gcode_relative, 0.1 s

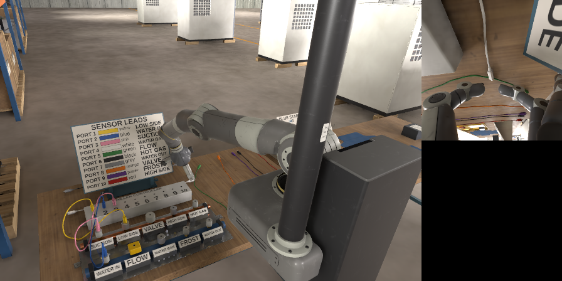R 783 -50 49, -1 -38 -92, 98 -20 7, 25, tips 0 -25 158, 30 125 157, 0 23 160, -30 125 157. Base. Camera -364 541 898, 76 -47 -45, -51 -86 3

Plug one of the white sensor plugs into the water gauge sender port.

G91 G1 X0.2 Y-0.9 Z-10.9 A0.0 B0.0 C0.0 S25.7
